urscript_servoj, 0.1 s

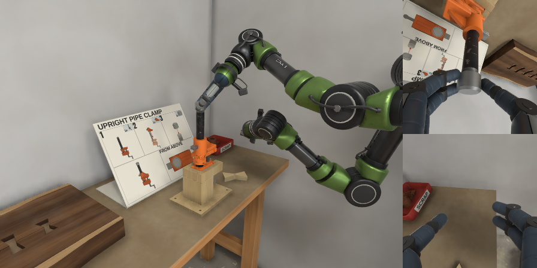R joints 6 9 120 -52 -83 154, 473 -463 160, -27 -80 -53, -95 32 -1, 66, tips 0 -42 146, 12 41 147, -12 41 147. L joints -48 75 43 -58 -111 -59, 689 -241 342, 61 -6 -79, 10 99 1, 27, tips 0 22 144, 12 -22 146, -12 -21 146. Torso joints 495. Base. Camera 611 558 528, 9 -94 -33, -100 -10 1
servoj([0.0994, 0.1556, 2.1004, -0.9018, -1.4467, 2.6894]) # right
rq_move(122) # right
set_thumb([0.000, -0.042, 0.146]) # right
set_index([0.012, 0.041, 0.147]) # right
set_middle([-0.012, 0.041, 0.147]) # right
servoj([-0.8427, 1.3062, 0.7429, -1.0165, -1.9301, -1.0290]) # left
rq_move(201) # left
set_thumb([0.000, 0.022, 0.144]) # left
set_index([0.012, -0.022, 0.146]) # left
set_middle([-0.012, -0.021, 0.146]) # left
set_torso([0.495])
set_base([0.000, 0.000, 0.0000])

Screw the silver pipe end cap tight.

rq_move(121) # right
set_index([0.012, 0.042, 0.147]) # right
set_middle([-0.012, 0.042, 0.147]) # right
servoj([-0.8256, 1.2213, 0.9295, -0.9804, -1.8658, -1.1953]) # left
rq_move(231) # left
set_thumb([0.000, 0.002, 0.136]) # left
set_index([0.012, -0.006, 0.141]) # left
set_middle([-0.012, -0.004, 0.140]) # left
set_base([0.000, 0.000, 0.0002])
